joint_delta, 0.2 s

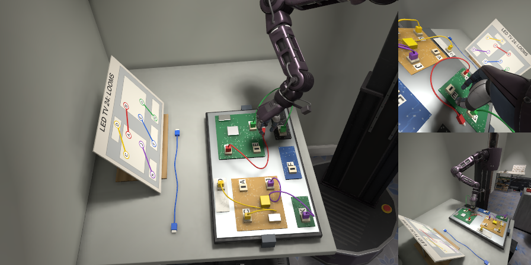R joints -6 68 -43 122 3 -71 109, 322 -329 136, 2 5 -100, 72 -69 -2, 11, tips 12 23 104, 13 56 106, 5 37 62, -8 34 56, -18 33 50. Torso joints 883. Base. Camera 1019 -71 1040, -50 -38 -78, -55 83 -6

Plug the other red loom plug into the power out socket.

R493466483471462484492499t500500500i500499500m500500500r500500500l500500500 B500500500
